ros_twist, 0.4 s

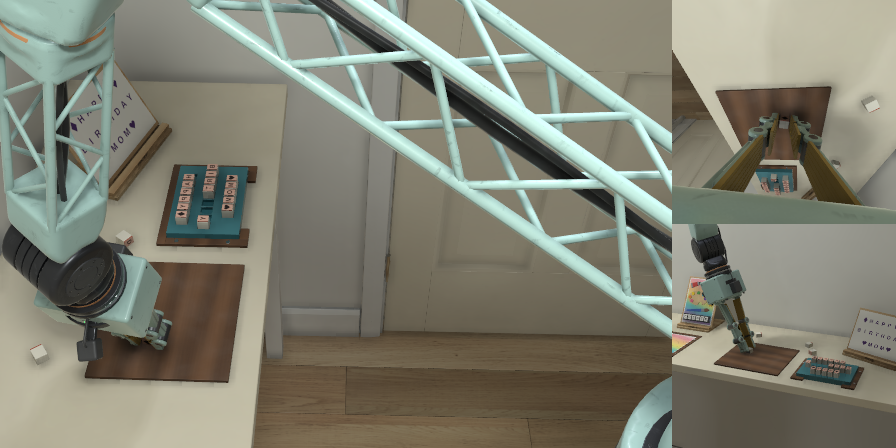R 677 -372 35, -8 -41 -91, 98 -20 0, 23. Base. Camera 406 424 1035, 1 -71 -70, -100 -2 1

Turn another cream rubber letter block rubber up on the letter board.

twist: {linear: {x: 0.000, y: 0.000, z: 0.010}, angular: {x: 0.00, y: 0.00, z: 0.00}}
gripper: {position: 0.009}
cmd_vel: {linear: {x: 0.000, y: 0.000}, angular: {z: 0.000}}
